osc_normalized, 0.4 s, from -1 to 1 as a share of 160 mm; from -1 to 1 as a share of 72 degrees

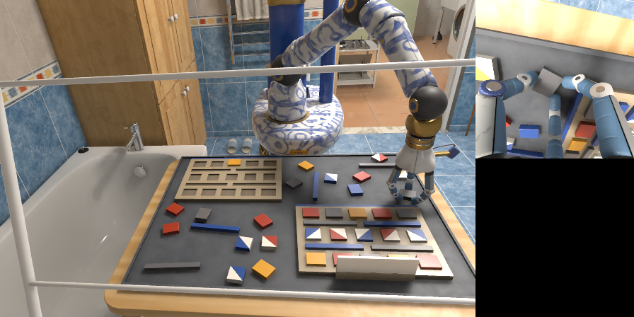R 496 304 27, 0 1 -100, 94 -34 -1, 34, tips 0 -35 147, 17 10 147, -17 10 147. Base. Camera 1232 -4 593, -84 -14 -52, -12 99 -8

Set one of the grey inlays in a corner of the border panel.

[-0.005, -0.017, 0.043, 0.000, 0.000, 0.000, 0.77, 0.000, -0.019, -0.008, -0.027, -0.016, -0.015, 0.024, -0.014, -0.016, 0.000, 0.000, 0.000]
